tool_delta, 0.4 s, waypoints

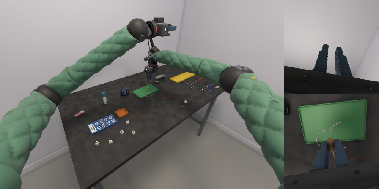R 56 433 862, -14 98 13, 69 1 72, 13. L 149 56 672, 80 0 60, -60 0 80, 16. Camera 1387, 0 56 83, 100 0 0

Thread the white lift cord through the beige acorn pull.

R511507579499478500487 L500500499
